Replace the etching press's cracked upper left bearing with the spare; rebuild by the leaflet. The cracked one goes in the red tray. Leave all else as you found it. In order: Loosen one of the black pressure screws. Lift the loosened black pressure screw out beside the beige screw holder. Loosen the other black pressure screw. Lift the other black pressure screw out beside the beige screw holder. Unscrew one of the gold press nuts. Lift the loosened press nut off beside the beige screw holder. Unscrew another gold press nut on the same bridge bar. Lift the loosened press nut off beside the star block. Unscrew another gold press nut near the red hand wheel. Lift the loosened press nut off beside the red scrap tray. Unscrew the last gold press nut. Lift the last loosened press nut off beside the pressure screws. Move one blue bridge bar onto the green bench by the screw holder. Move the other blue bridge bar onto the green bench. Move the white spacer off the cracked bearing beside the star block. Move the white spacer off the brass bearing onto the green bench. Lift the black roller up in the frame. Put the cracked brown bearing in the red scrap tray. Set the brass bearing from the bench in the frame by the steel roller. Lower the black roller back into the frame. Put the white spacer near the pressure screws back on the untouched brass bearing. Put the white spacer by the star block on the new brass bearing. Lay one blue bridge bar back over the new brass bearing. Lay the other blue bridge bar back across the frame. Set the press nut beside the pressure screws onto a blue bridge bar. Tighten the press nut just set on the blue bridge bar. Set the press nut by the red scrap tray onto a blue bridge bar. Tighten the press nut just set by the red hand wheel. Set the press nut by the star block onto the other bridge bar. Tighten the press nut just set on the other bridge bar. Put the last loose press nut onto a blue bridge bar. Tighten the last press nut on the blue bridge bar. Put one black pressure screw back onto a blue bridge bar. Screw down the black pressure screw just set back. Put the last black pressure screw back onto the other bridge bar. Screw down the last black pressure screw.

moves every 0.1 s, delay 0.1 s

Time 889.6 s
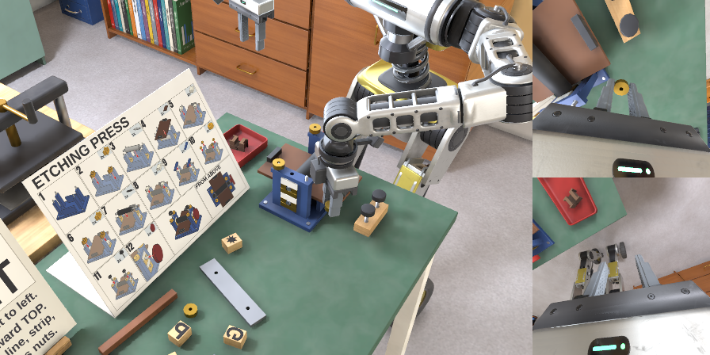C543 R490682569500600500434500575048e476628640 L531705456500600500545500411025e602636453

L488477514500446500500
L487481515500446500500
L487485515500446500500e486485507
L488489514500447500500
L489492513500447500500
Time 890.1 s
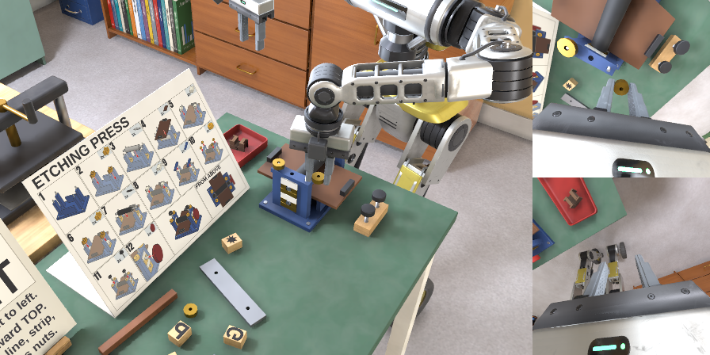C543 R490682569500600500434500575048e476628640 L524695464500600499600500491025e595628456

L491496511501446500500
L492500509501446500500
L494504506500446500500
L496506505500450500500e493492505
L499506502500469500500
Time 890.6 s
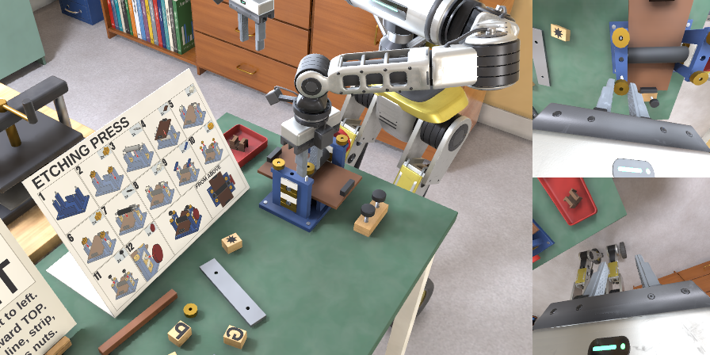C543 R490682569500600500434500575048e476628640 L520695468500600500562500578025e590625459

L500504501500489500500
L500502500
hold
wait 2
L500502500
L500504500
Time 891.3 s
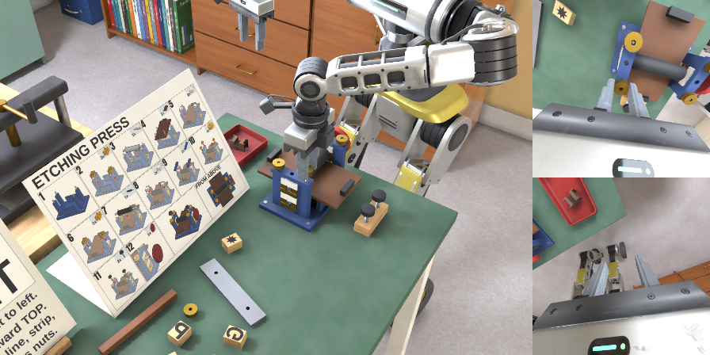C543 R490682569500600500434500575048e476628640 L520696468500600500554500584025e590625459

L500505500
L500506500
L500507500
L500508500
L500505500
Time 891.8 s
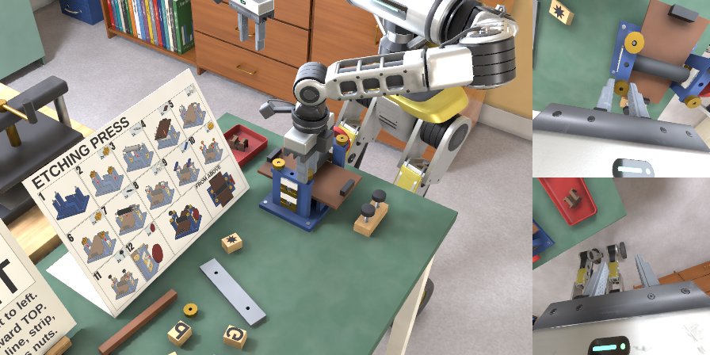C543 R490682569500600500434500575048e476628640 L520700468500600500554500584025e589626459

hold
hold
L500502500500523501500
L500502500500548501500
L500502500500558500500
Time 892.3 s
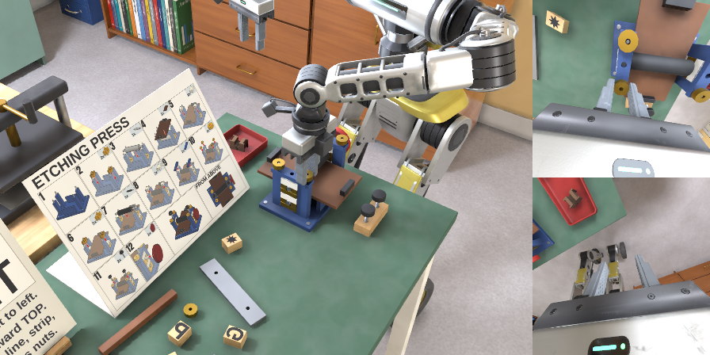C543 R490682569500600500434500575048e476628640 L520700468500600500579500561025e590628458

L500502500500558500500
L500502500500558500500
L500502500500559500500
L500502500500559500500e500504499
L500502500500558500500
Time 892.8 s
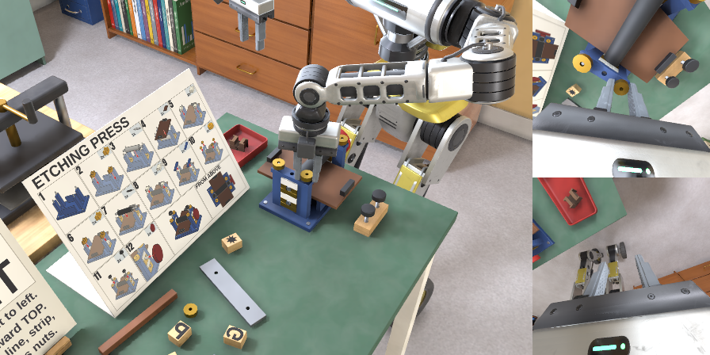C543 R491682569500600500434500575048e476628640 L520700468500600500591500458025e590631457

L500502500500558500500
L500502500500559500500
L500502500500559500500
L500502500500559500500
L500502500500558500500e500504499
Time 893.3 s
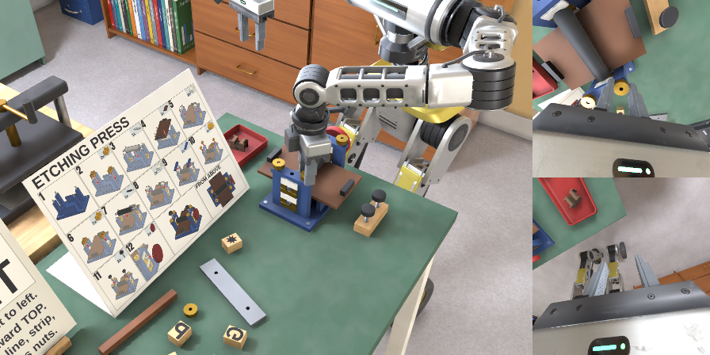C543 R490682569500600500434500575048e476628640 L520700468500600500495500400025e591635456

L500502500500558500500
L500502500500559500500
L500502500500559500500
L500502500500559500500e501504499
L500502500500558500500
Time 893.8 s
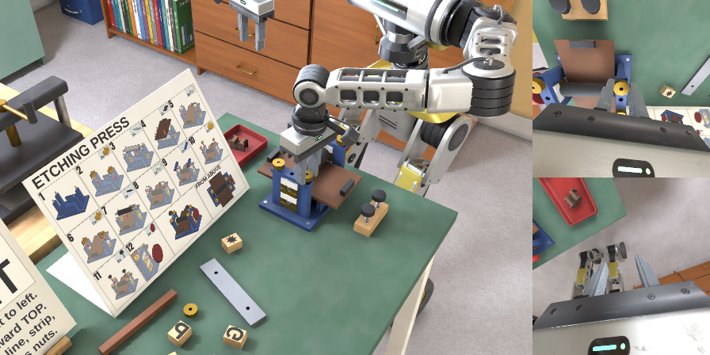C543 R491682569500600500434500575048e476628640 L520700468500600500414500449025e591637455

L500502500500558500500
L500502500500559500500
L500502500500559500500e499502500
L500502500500558500500
L500502500500558500500
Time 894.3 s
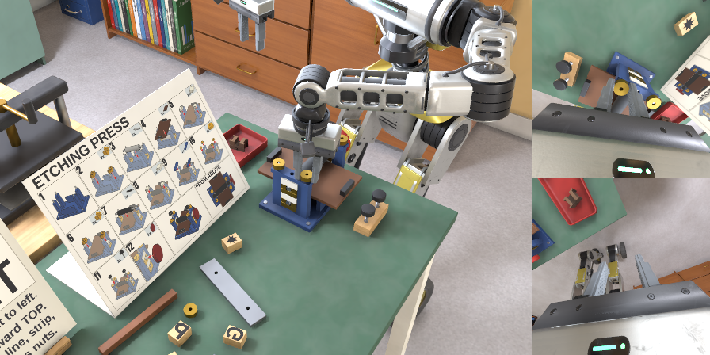C543 R491682569500600500434500575048e476628640 L520700468500600500414500552025e591639455

L500502500500559500500
L500502500500559500500
L500502500500555500500e499501500
L500502500500534500500
L500502500500513500500
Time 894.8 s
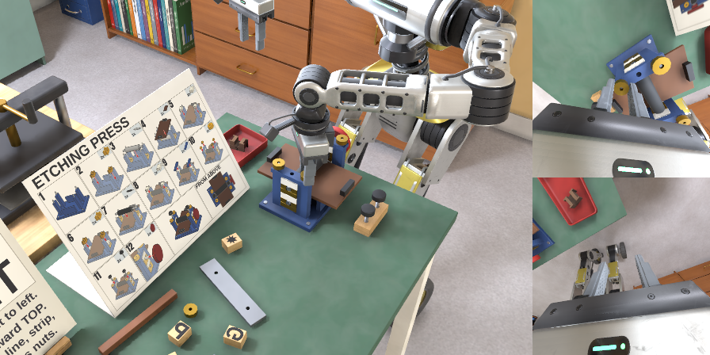C543 R490682569500600500434500575048e476628640 L520700468500600500491500600025e591640455

hold
hold
L500502500500475500510
L500501500500450500508
L500501500500441500500
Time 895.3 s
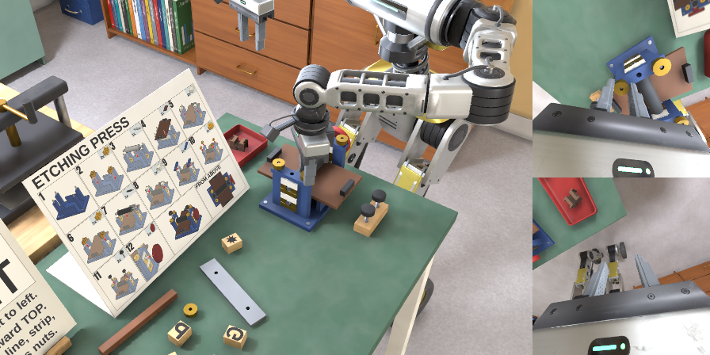C543 R490682569500600500434500575048e476628640 L520701468500600500449500586033e591640455

L500499500500441500500
L500499500500441500500e500494501
L500500500500440500500
L500500500500440500500
L500500500500440500500
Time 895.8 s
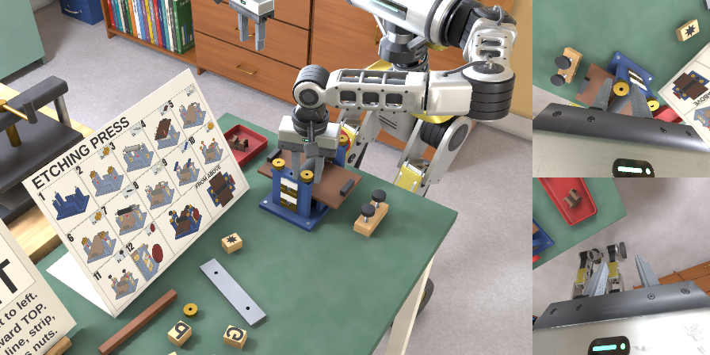C543 R490682569500600500434500575048e476628640 L520700468500600500400500503033e591638455

L500500500500440500500e500494501
L500500500500441500500
L500499500500441501500
L500500500500440500500
L500500500500440500500
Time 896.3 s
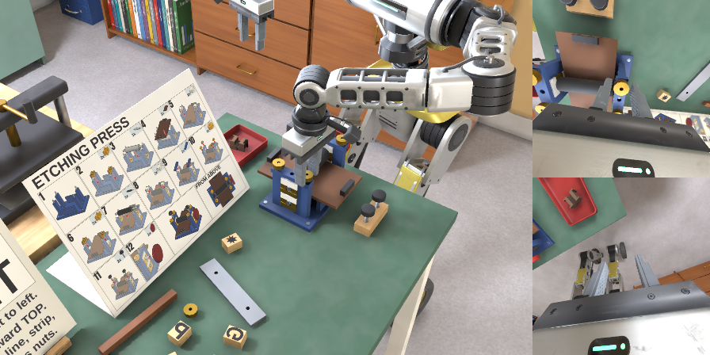C543 R490682569500600500434500575048e476628640 L520700468500600500454500411033e591636456

L500500500500441500500e499492502
L500500500500441500500
L500500500500440500500
L500500500500440500500
L500500500500441500500
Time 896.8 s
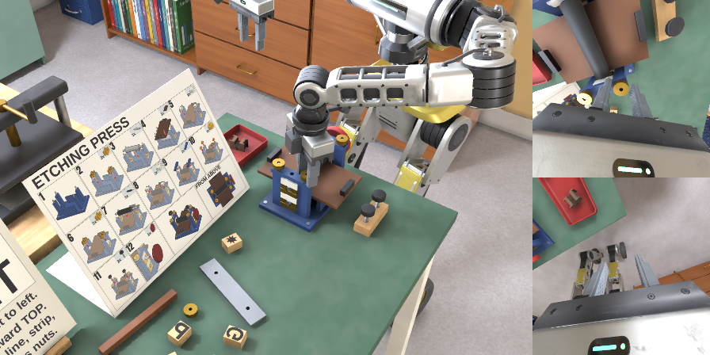C543 R490682569500600500434500575048e476628640 L520700468500600500560500420033e591633456

L500500500500441500500
L500500500500440500500e498491503
L500500501500440500500
L500500500500441500500
L500500500500441500500
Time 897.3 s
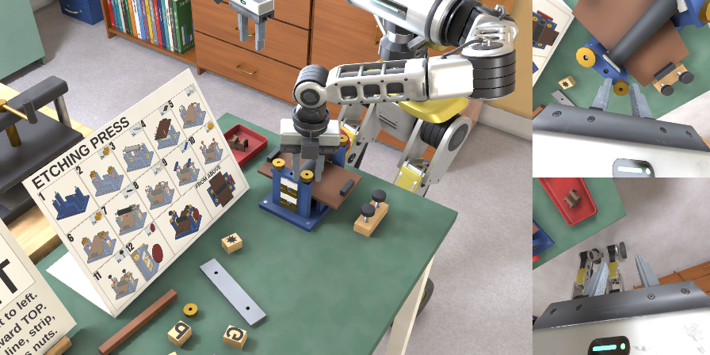C543 R490682569500600500434500575048e476628640 L520700468500600500596500530033e590630457

L500500500500448500467
L500500500500490500500
L500500500500534500500
L500500500500555500500e500503499
L500500500500559500500
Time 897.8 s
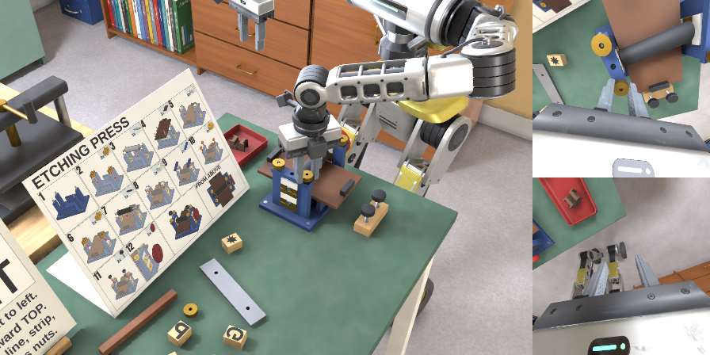C543 R490682569500600500434500575048e476628640 L520701468500600500600500504024e590630457

L500500500500560500500
L500500500500560500500
L500500500500559500500
L500500500500559500500
L500500500500559500500
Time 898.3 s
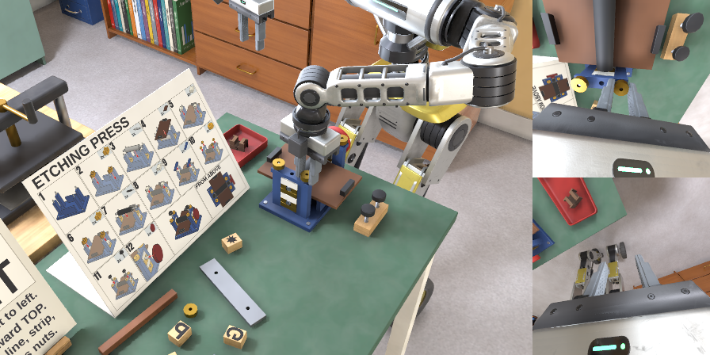C543 R490682569500600500434500575048e476628640 L520701468500600500557501418024e591634456

L500500500499559500500e501503499
L500500500499559500500
L500500500500560500500
L500500500500560500500
L500500500500559500500e499501500
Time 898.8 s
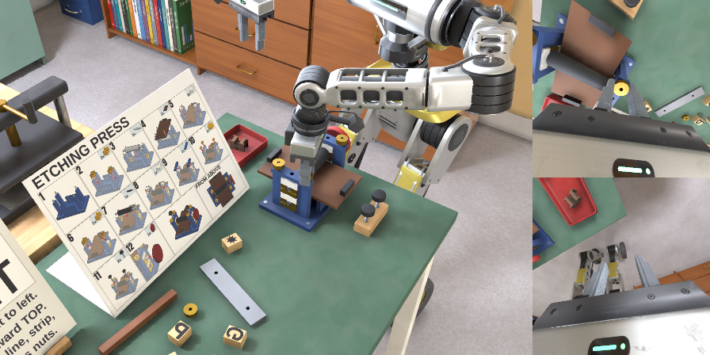C543 R490682569500600500434500575048e476628640 L520701468500600500451500413024e591637455

L500500500500559500500
L500500501500559500500
L500500501500559500500
L500500501500560500500
L500500501500560500500
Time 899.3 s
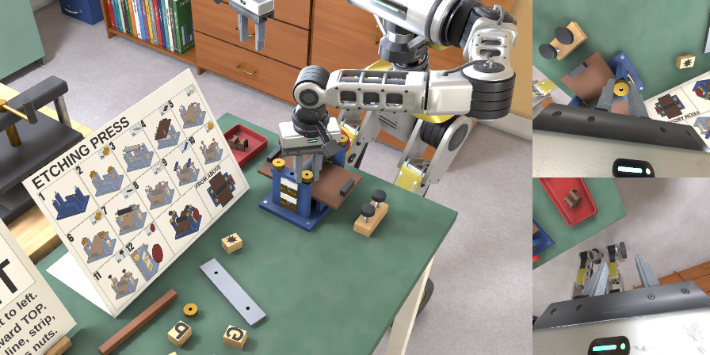C543 R490682569500600500434500575048e476628640 L520701468500600500400500505024e591639455

L500500501500559500500
L500500501500559500500e500501500
L500500501500560500500
L500500501500560500500
L500500500500555500500
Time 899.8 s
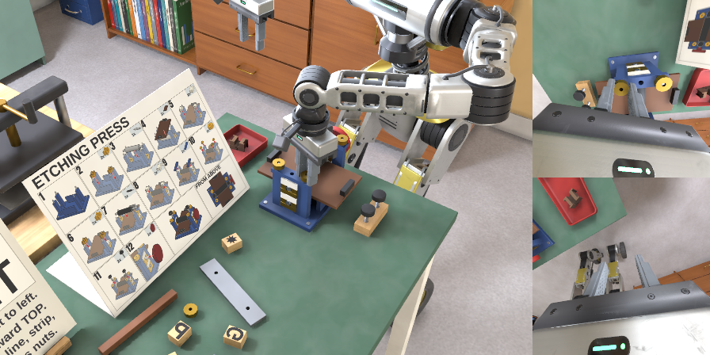C543 R490682569500600500434500575048e476628640 L520701468500600500461500592024e591641455

L500500500500534500500
L500500500500512500500
hold
hold
L500500500500476500510
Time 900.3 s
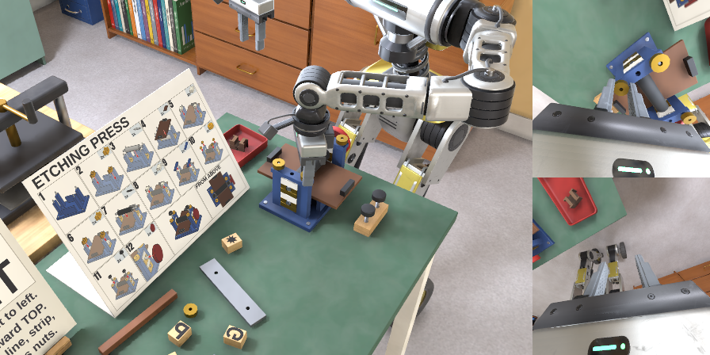C543 R490682569500600500434500575048e476628640 L520701468500600500490500600024e591641455

L500500500500451499509e499495501
L500500500500441499500
L500500500500440500500
L500500500500440500500
L500500500500440500500e500494501
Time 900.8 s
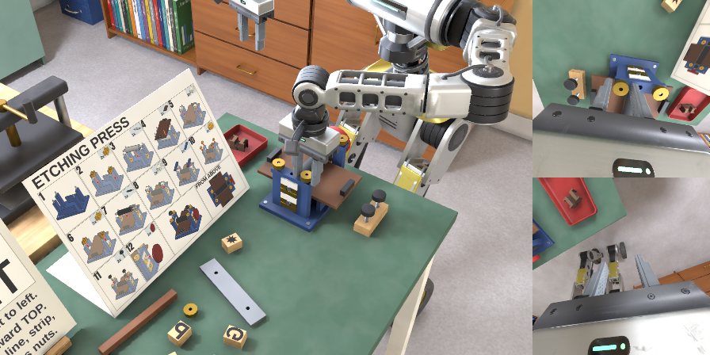C543 R490682569500600500434500575048e476628640 L520701468500600500410500543033e591640455

L500500500500441500500
L500499500500441500500
L501500500500440500500
L500500500500440500500
L500500500500441500500e501493501
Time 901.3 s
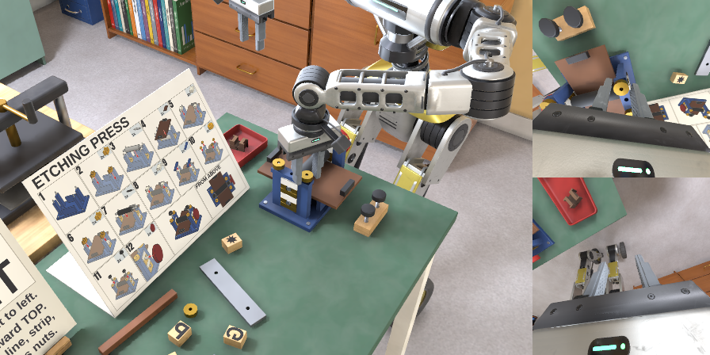C543 R490682569500600500434500575048e476628640 L520701468500600500422501437033e591638455

L500500500500441500500
L500500500500440500500
L500500500500440500500
L500500500500440500500
L500500500500441500500e499492502
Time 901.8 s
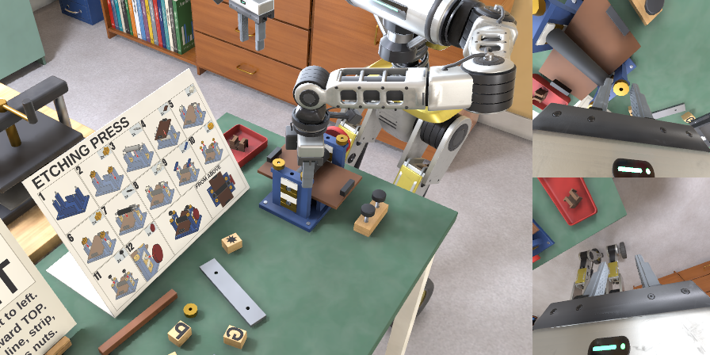C543 R490682569500600500434500575048e476628640 L520701468500600500523500403033e591635456

L500500500500441500500
L500500500500440500500
L500500500500440500500
L500500500500441500500
L500500501500441499500e498492503
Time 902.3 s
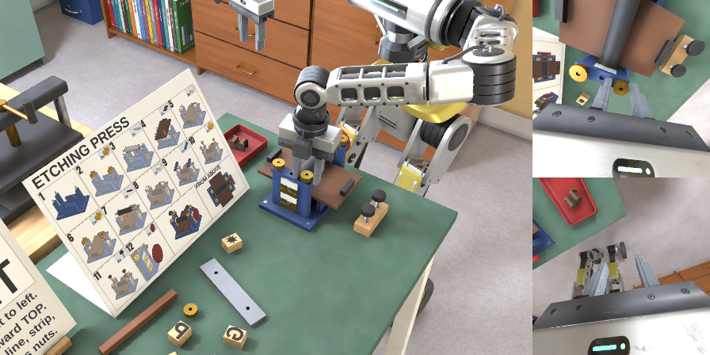C543 R490682569500600500434500575048e476628640 L520701468500600500599500488033e590632457

L500500500500440499500
L499499500500440500500
L500500500500449500467
L501500500500490500500
L500500500500534500500
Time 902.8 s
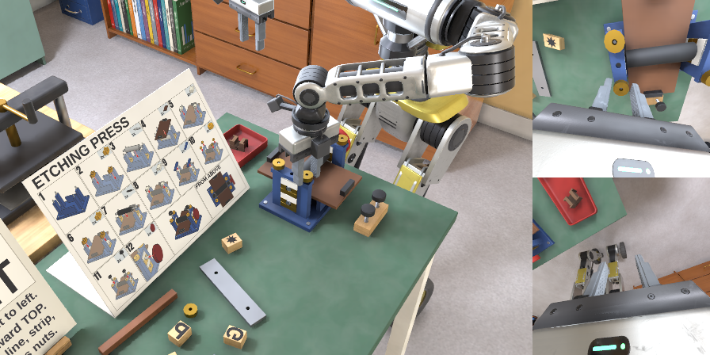C543 R490682569500600500434500575048e476628640 L520701468500600500588500548025e590629458

L500500500500556500500e501503499
L500500500500560500500
L500500500500560500500
L500500500500560500500
L500500500500560500500
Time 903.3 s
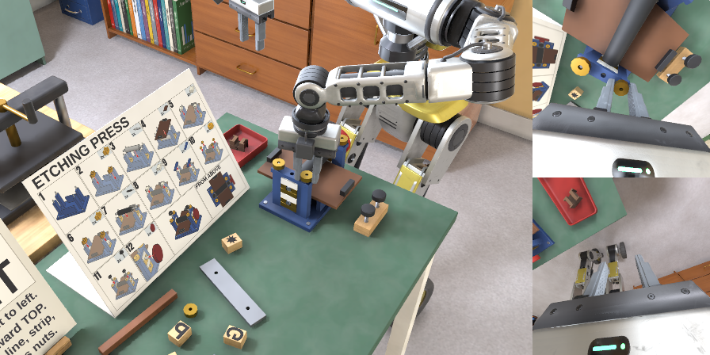C543 R490682569500600500434500575048e476628640 L520701468500600500588500452025e590632457

L500500500500559500500
L500500500500559500500
L500500500500560500500e500504499
L500500500500560500500
L500500500500560500500
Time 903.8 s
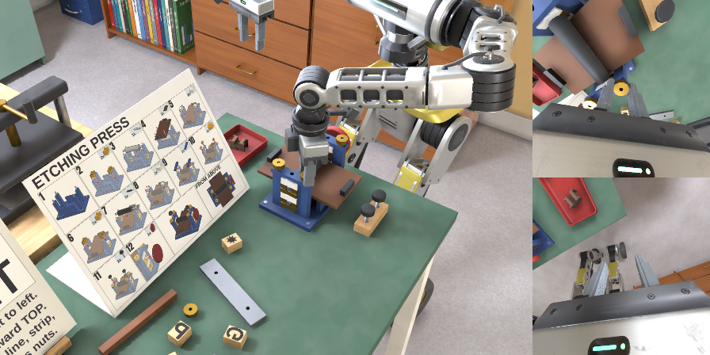C543 R490682569500600500434500575048e476628640 L520701468500600500495500400025e591635456

L500500500500559500500
L500500500500559500500e500501500
L500500500500560500500
L500500500500560500500
L500500500500560500500
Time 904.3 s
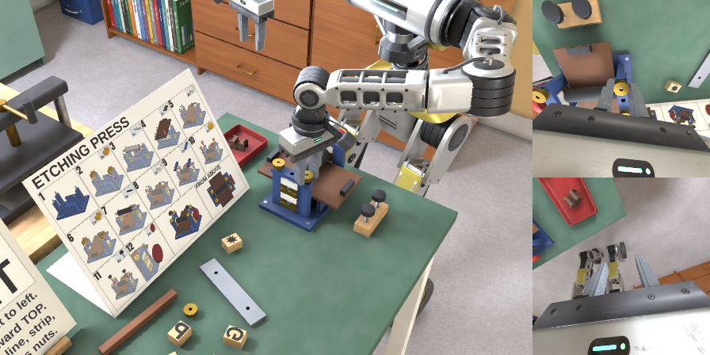C543 R490682569500600500434500575048e476628640 L520701468500600500408500461025e591638455

L500500500500560500500
L500500500500559500500
L500500500500559500500e499501500
L500500500500560500500
L500500500500560500500
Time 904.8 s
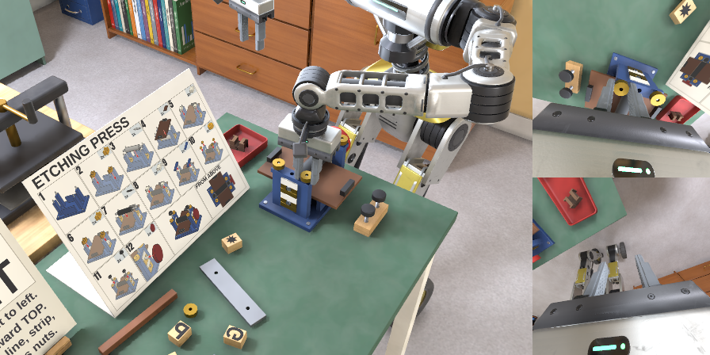C543 R490682569500600500434500575048e476628640 L520701468500600500425500566025e591640455

L500500500500560500500
L500500500500555500500
L500500500500535500500
hold
hold
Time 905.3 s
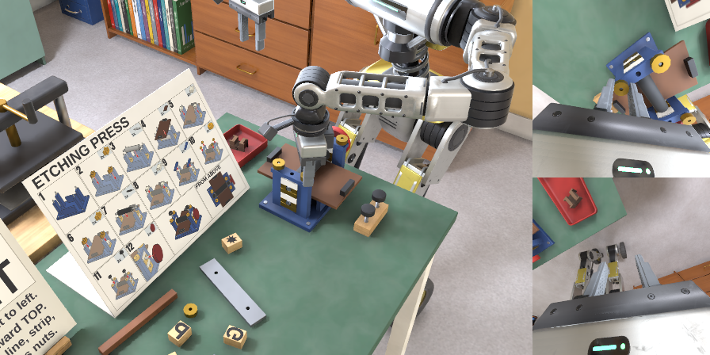C543 R490682569500600500434500575048e476628640 L520701468500600500491500600025e591642455

hold
L500500500500475500510e499494501
L500500500500450500508
L500500500500441500500
L500500500500441500500
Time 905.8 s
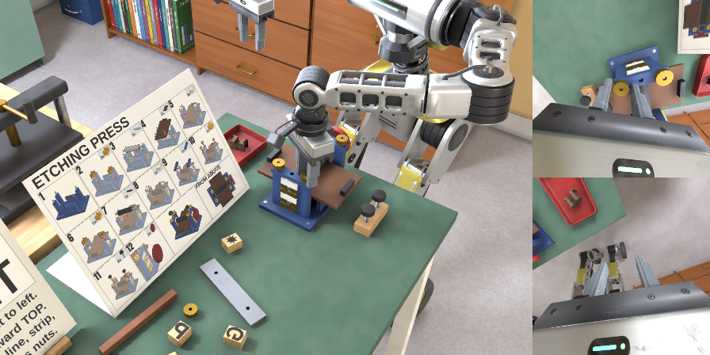C543 R490682569500600500434500575048e476628640 L520701468500600500437500578033e591640455

L500500500500441500500
L500500500500440500500
L500500500500440500500e500494501
L500500500500441500500
L500499501500441500500
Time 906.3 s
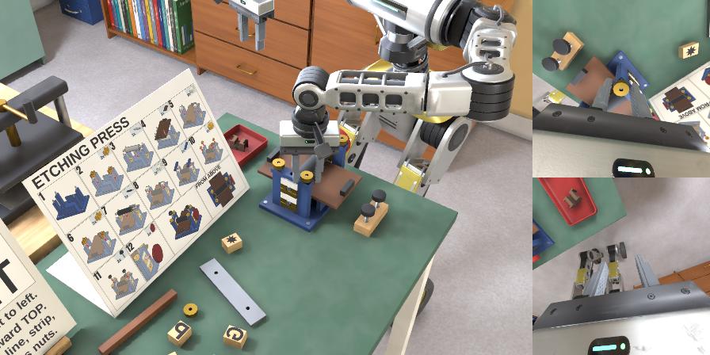C543 R490682569500600500434500575048e476628640 L520701468500600500403500478033e591638455

L500500500500440500500
L500500500500440500500
L500500500500440500500e501494501
L500500500500441500500
L500500500500441500500
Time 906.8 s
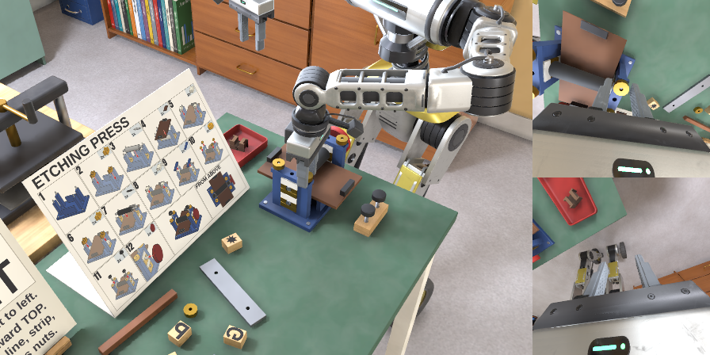C543 R490682569500600500434500575048e476628640 L520701468500600500478500403033e591636456

L500500500500440500500
L500500500500440500500e499492502
L500500500500441500500
L500500500500441500500
L500500500500440500500
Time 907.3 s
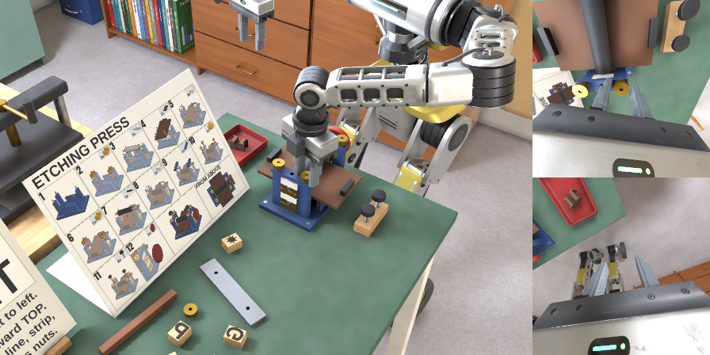C543 R490682569500600500434500575048e476628640 L520701468500600500585500447033e591633456

L500500500500440500500
L500500501500441500500e498491503
L500500500500449500467
L500499500500490500500
L500500500500534500500
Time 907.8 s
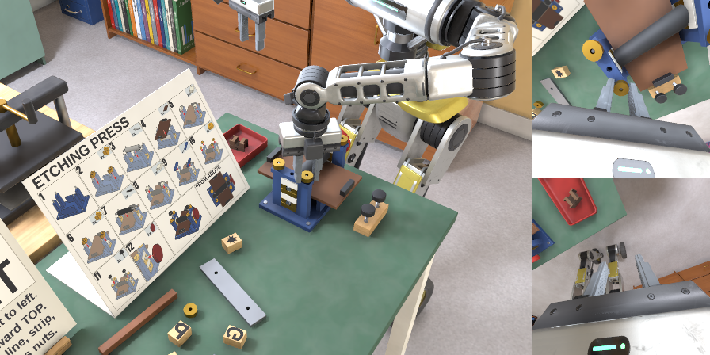C543 R490682569500600500434500575048e476628640 L520701468500600500599500513025e590630457

L500500500500555500500
L500500500500560499500
L500500500500560500500
L500500500500560500500e500504499
L500500500500560500500
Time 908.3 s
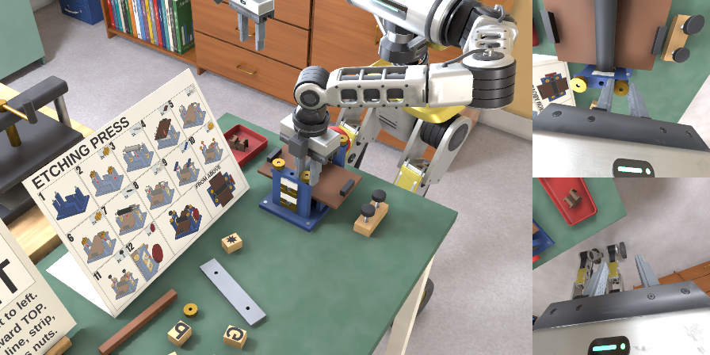C543 R490682569500600500434500575048e476628640 L520701468500600500549500413025e591634456

L500500500500559500500
L499500500500559500500
L499500500500560500500
L499500500500560500500e499502500
L500500500500560500500
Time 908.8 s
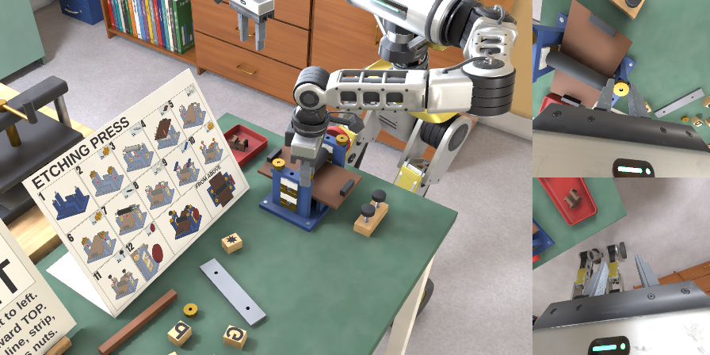C543 R491682569500600500434500575048e476628640 L520701468500600500443500418025e591637456

L500500501500560500500
L500500501500559500500
L500500501500559500500
L500500501500560500500e499502500
L500500501500560500500
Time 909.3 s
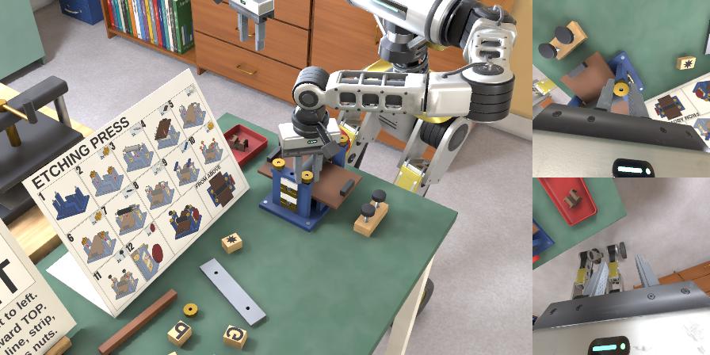C543 R490682569500600500434500575048e476628640 L520701468501600500400501504025e591639455

L500500501500560500500
L500500500500561500500
L500500499500560500500e500500500
L499500500500560500500
L499500500500557500500
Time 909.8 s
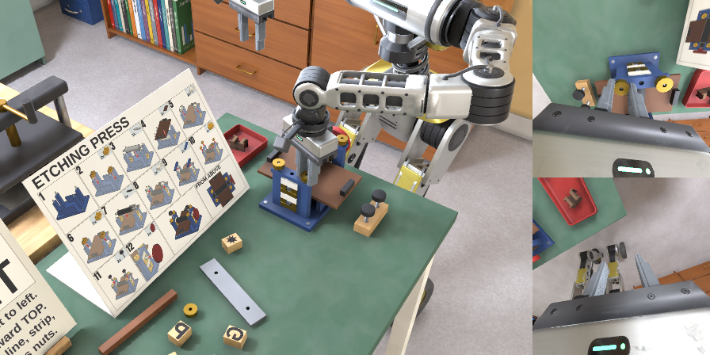C543 R490682569500600500434500575048e476628640 L520701468500600500459500591025e591640455

L500500500500537500500
L500500500500514500500
hold
hold
L500500500500501500514
hold
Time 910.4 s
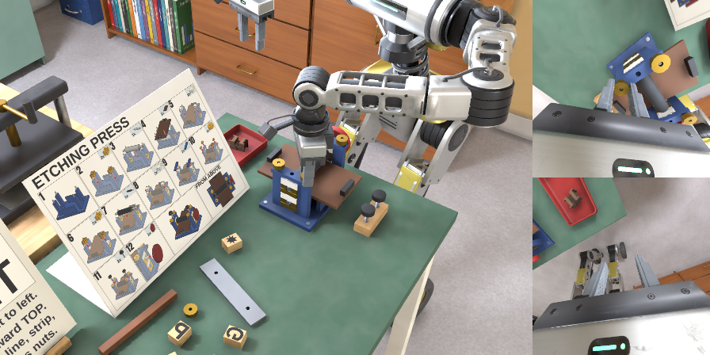C543 R490682569500600500434500575048e476628640 L520701468500600500490500600024e591641455

L500500500500500500500
hold
L500499500
L500495500
L500491500
L500487500
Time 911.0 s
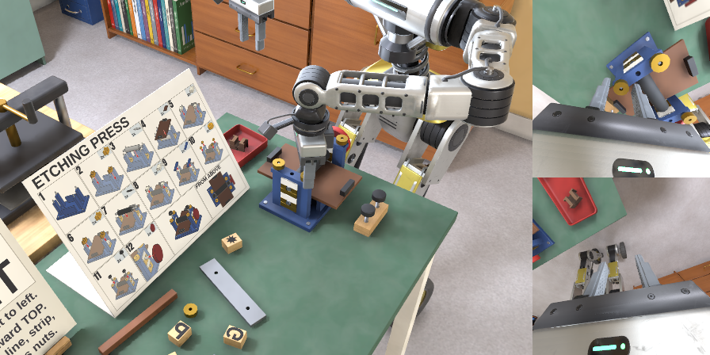C543 R490682569500600500434500575048e476628640 L520700468500600500491500600038e591640455

L501484502500496500500
L506482509500476500500
L513482518500454500500
L520487529500447500500e513486499
L525492537500447500500e512485500
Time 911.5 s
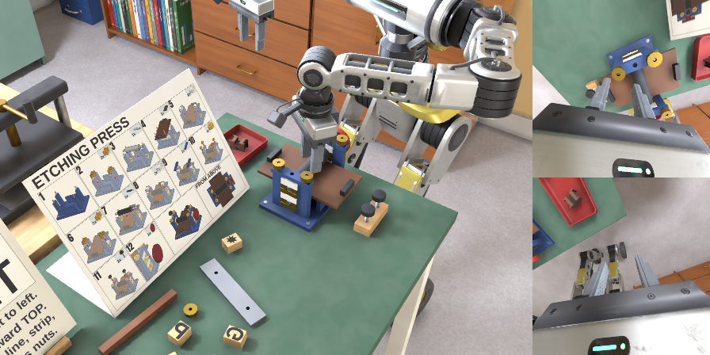C543 R490682569500600500434500575048e476628640 L524691474500600499448500585038e594635455

L527497540501449500500e511488500
L527502540501450500500e509488501
L525508537501449500500e505487503
L520514530501445500500e501491503
L514518520501452499500
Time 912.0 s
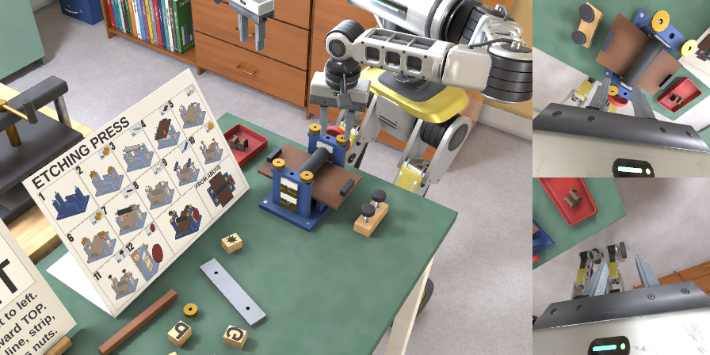C543 R491683569500600500434500575048e476628640 L538692494499600500400500506038e598628456

L507519510501473499500
L501518503
L500513500
L500508499
hold
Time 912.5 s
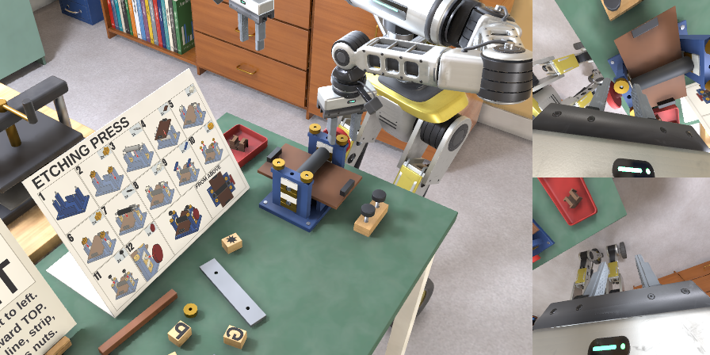C543 R490682569500600500434500575048e476628640 L541700498500600500404501472038e597631455

hold
hold
L500500500500500500462
hold
hold
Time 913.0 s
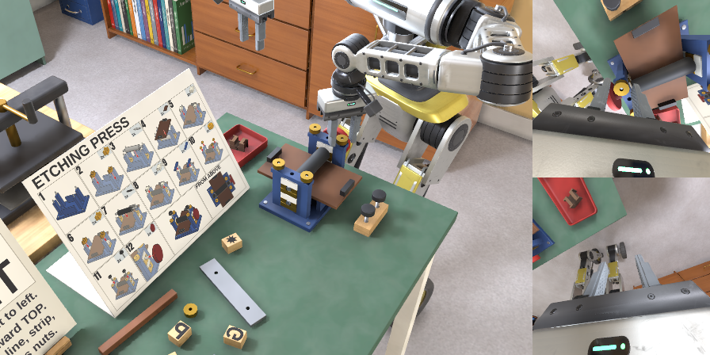C543 R490682569500600500434500575048e476628640 L541701498500600500404500472023e597631455

hold
L500500500500509500500
L500500500500532500500
L499500500499552500500e499503499
L499500501500560500500
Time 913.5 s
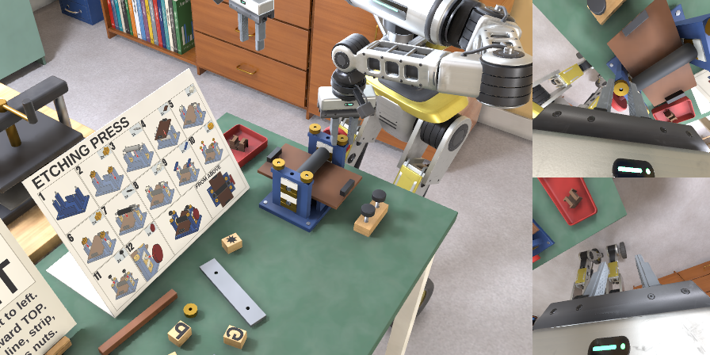C543 R491682569500600500434500575048e476628640 L541701498500600500403500523026e597632455

L500500501500561500500
L500500500500561500500e500504499
L499500500500561500500
L499500500500562500500
L499500500500561500500e500504499
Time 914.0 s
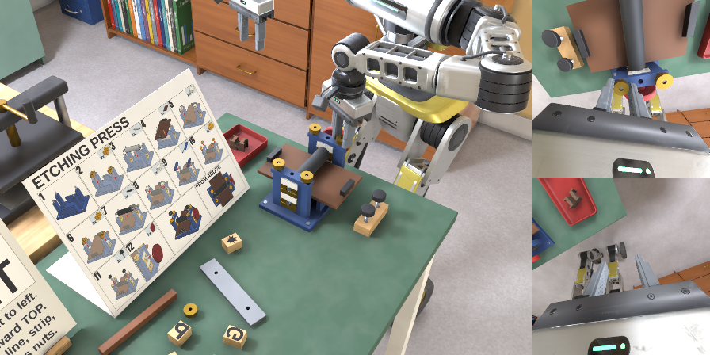C543 R491682569500600500434500575048e476628640 L540701498500600500468500595024e597635454

L500500500500560500500
L500500500500552500500
L500500500500529500500
L500500500500509500500
hold
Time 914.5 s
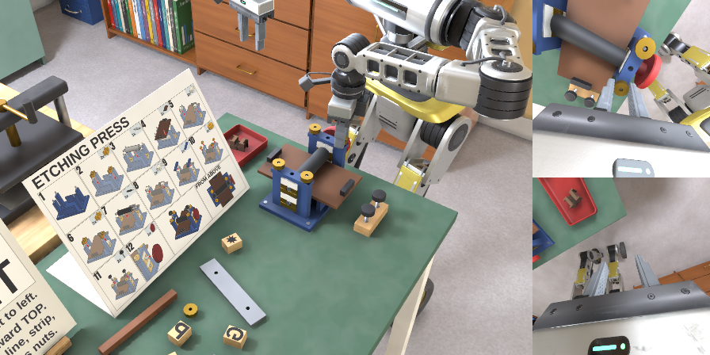C543 R490682569500600500434500575048e476628640 L540701498500600500536500593024e597637454

L500500500500501500500
hold
hold
L500500500500500500514
hold
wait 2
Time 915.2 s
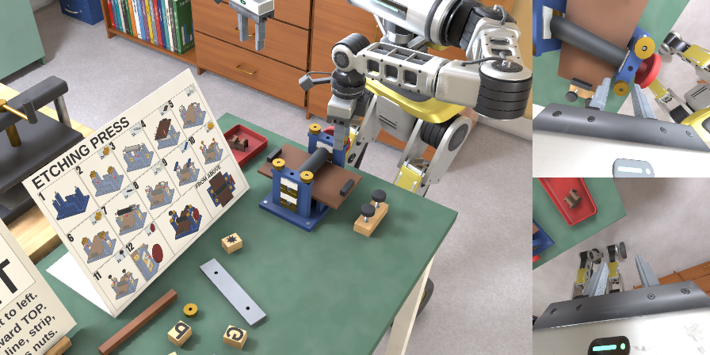C543 R490682569500600500434500575048e476628640 L540701498500600500537500593038e597637454

L500499500
L501495500
L500490500
L500485500e502489502
L501485495500493500504
L505489485500475500500
